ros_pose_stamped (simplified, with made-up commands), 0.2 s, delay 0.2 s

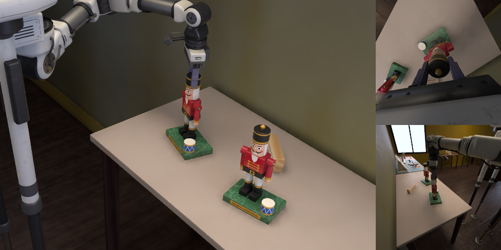R 695 -176 246, 0 1 -100, 50 87 1, 46. Base. Camera -306 -1286 1080, 55 62 -56, 77 -64 6
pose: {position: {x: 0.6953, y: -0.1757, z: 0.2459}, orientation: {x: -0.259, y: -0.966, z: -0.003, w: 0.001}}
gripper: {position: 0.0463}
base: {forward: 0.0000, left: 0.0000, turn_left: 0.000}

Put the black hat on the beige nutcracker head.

pose: {position: {x: 0.6955, y: -0.1757, z: 0.2338}, orientation: {x: -0.258, y: -0.966, z: -0.003, w: 0.003}}
gripper: {position: 0.0363}
base: {forward: -0.0001, left: 0.0000, turn_left: 0.000}
